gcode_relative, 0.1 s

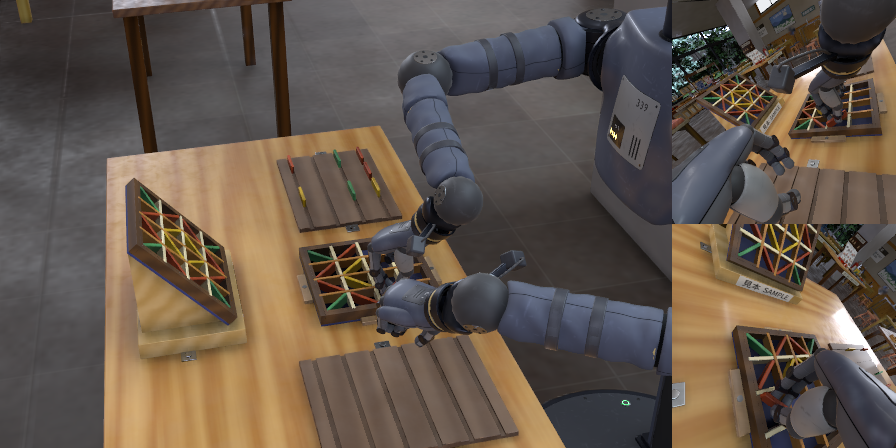R 520 14 36, -1 -6 -100, 73 -68 4, 1, tips 15 38 124, 24 54 125, 6 53 125, -10 43 56, -22 42 51. L 541 203 93, -1 -34 -94, -58 77 -27, 24, tips 15 -27 124, 24 -66 125, 6 -66 126, -10 -40 66, -21 -39 60. Base. Camera 832 1222 929, -16 -84 -53, -98 20 -3

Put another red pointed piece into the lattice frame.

T1 G91 G1 X0.5 Y-0.2 Z-0.9 A0.8 B-0.6 C0.0 S0.0
T2 G91 G1 X0.0 Y0.0 Z0.0 A0.0 B0.0 C0.0 S23.7
